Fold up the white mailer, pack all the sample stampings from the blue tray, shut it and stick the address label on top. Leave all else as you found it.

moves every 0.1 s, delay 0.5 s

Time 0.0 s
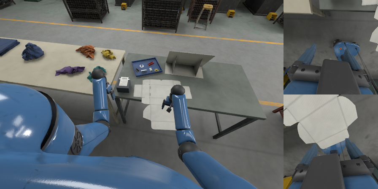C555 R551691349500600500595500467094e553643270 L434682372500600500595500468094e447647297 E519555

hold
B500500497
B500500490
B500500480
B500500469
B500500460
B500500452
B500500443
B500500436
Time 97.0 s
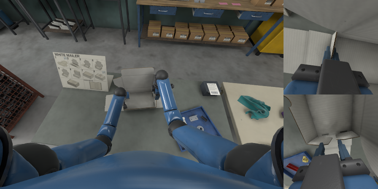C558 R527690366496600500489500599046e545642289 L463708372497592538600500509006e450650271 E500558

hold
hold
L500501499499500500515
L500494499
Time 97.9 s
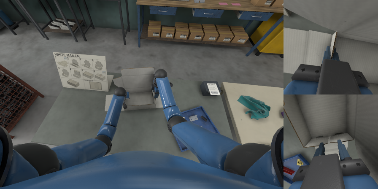C558 R526693372496600501489498599045e544640293 L463708372497592538600500509006e450650271 E500558

L454497485489502499506
L448506487487502500500
L447509491487502500500
L448512495488502500500
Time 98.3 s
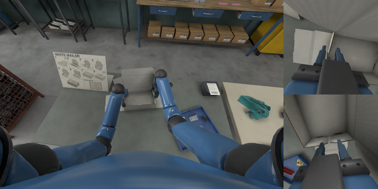C558 R526693372496600502489498599044e544640293 L463695369497593538600500509032e450651269 E500558

L449515499490502500503
L455517501491502500500
L461519501492501500500
L469522501493501500500
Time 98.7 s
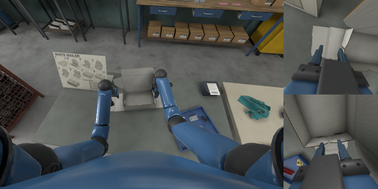C558 R526693372496600502489498599044e545640293 L444688361498597524600500506050e446650270 E500558

L477522501495501500500
L488513501497500501500
L496504501
hold
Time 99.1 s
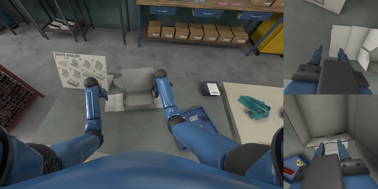C558 R526693372496600502489498599044e545640293 L422694360500600508600500503053e439648278 E500558

hold
hold
L501501501
hold
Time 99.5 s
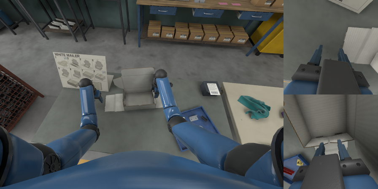C558 R527693371496600502489498599044e545640293 L412702359500600500600500502053e435645283 E500558

L501500500
hold
L501500501
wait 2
L503515500
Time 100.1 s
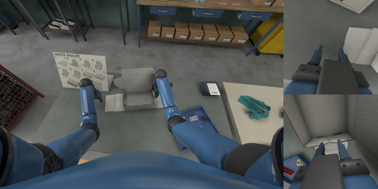C558 R526693372496600502489498599044e545640293 L412702360500600500600500502053e435645283 E500558

L505527499
L504523499
L503512501
L505505502
L507502502
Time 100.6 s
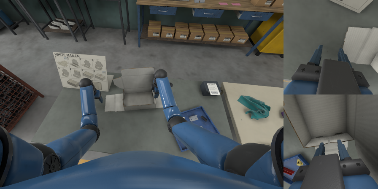C558 R526693372496600502489498599044e544640293 L412702359500600500600500502053e435645283 E500558

L507501501
L506501501501500500500
L505500502508500500500
L505499502514500500500
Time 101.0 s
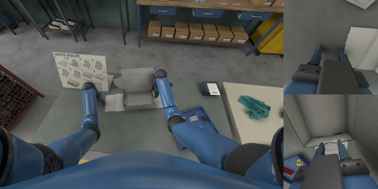C558 R526693372496600502489498599044e545640293 L414711359500600500600500502053e436645283 E500558

L504499501514499500500
L504499501511499500500
L504499501509499499500
L504499501509497499500
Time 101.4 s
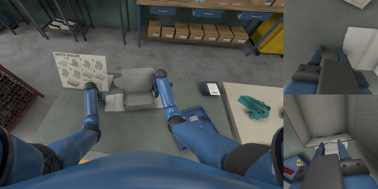C558 R527693372496600502489498599044e545640293 L416711359499600501600501503051e437646282 E500558

L504498502509493500500
L504497502508491499500
L506489501502494494500
L509480501496500489500
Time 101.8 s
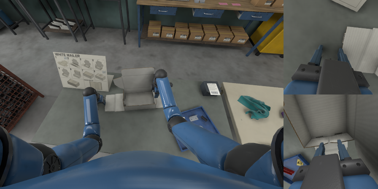C558 R527693372496600502489498599044e545640293 L416710359498598520600501504051e439650271 E500558

L514479505494504486500
L519484508495506484500
L521490507496505482500
L522496505497503481500
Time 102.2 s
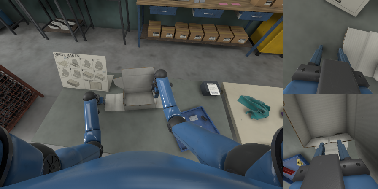C558 R527693372496600502489498599044e545640293 L416709359495595532599500514051e441652264 E500558

L526501505498502482500
L530503505499501482500
L535502504500501482500
L539500505501500482500
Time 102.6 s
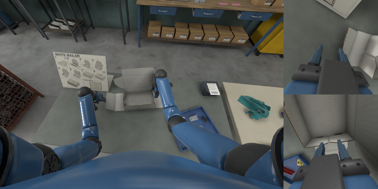C558 R527693372496600502490498599044e545640293 L421701360514596525598482511052e438650270 E500558

L541497505502500481500
L539494505502500482500
L534491504501500488500
L532490504501500494500
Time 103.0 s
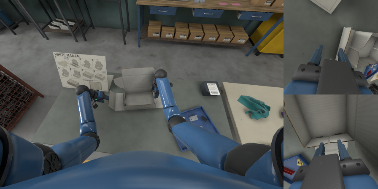C558 R527693372496600502490498599044e545640293 L431700362541589522590457509053e436648274 E500558

L532490504501499500500
L533493504501499504500
L529497505501498507500
L524503504502497510500
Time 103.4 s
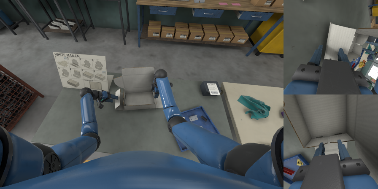C558 R527693372496600502490498599046e545640293 L448698363563574524575434507053e437649274 E500558

L520507503503497512500
L517512503503497512500
L513514503503497513500
L511516502504498514500
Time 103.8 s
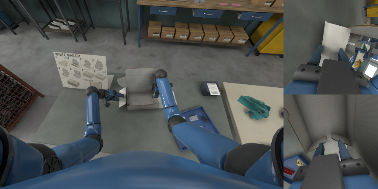C558 R527693372496600503490497599048e545641293 L460693364563573526574433507055e441650272 E500558

L508518502503498515500
L507521502502499515500
L507525502501499514500
L506531502499499513500
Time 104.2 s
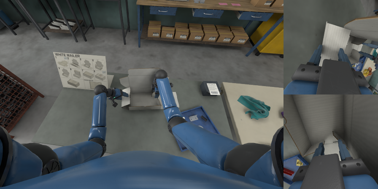C558 R528694372497600504491496599048e545641293 L466692365546583531586449508055e445651269 E500558

hold
L505533502496500506500
R501505507499500500500 L501504507499500501500
L501504507499500501503
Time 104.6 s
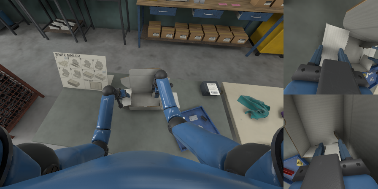C558 R528694373497600504491496599048e545641294 L467693367525589538595469509052e447652267 E500558

hold
hold
hold
R501504496497502500505 L499505500500499502497
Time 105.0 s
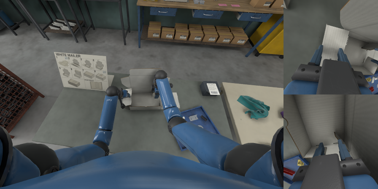C557 R528694373497600504491496599048e545641294 L468693367519589540597476509051e448652267 E500558

R501503495495504501511
R500503494495504501500
R501503495495504501500
R504502495492503500500
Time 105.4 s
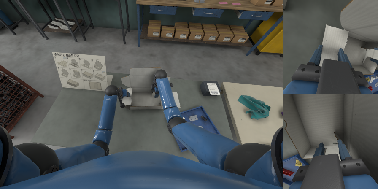C558 R527693372497600505491495599047e544641292 L468692366520589540596475508054e447652265 E500558

R508500494490501500500
R512499494490500500500
R515499495491500500500
R516500497494500500500
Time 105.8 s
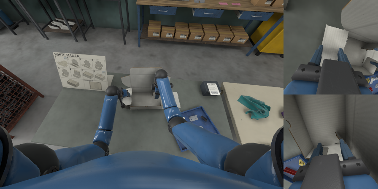C558 R528693371497600501495498600059e545641292 L468692367519589541596475509051e448652264 E500558

R515501500
R513502501499501499500
R510502501
R506502501
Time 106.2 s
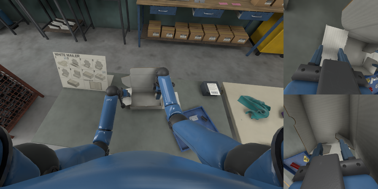C558 R531692368496599490497510599057e546639296 L468692367519589541596475509051e448652264 E500558

hold
hold
hold
R501503501502500500500 L499504500499501502503
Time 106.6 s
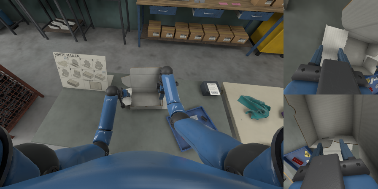C558 R537691367497599485497515599058e548638297 L468692367519589541596475509051e448652264 E500558

R502505501505501500494
R502506502506501500500 L499504500499500501500
R501507503505501500489
R501508504505500500500 L499504500
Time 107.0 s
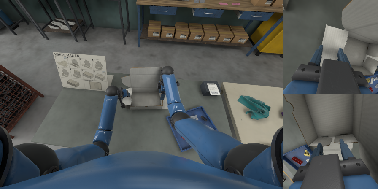C558 R538691367497599485497515599058e548638297 L468692366519589541596475509051e448652264 E500558

R501511504505500500500
R501513500503501500500
R501515498 L499504500499501501516
R501516498500500501500 L498505502499504499500
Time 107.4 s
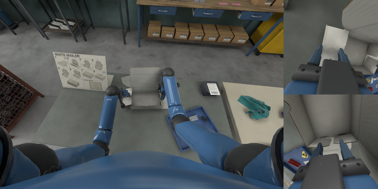C558 R539692368497600493497507600057e549640294 L468692367520589540596475509054e448652265 E500558

L497506503498507497500
L496507503497506494500
L496507502495504490500
L499507502494503487500
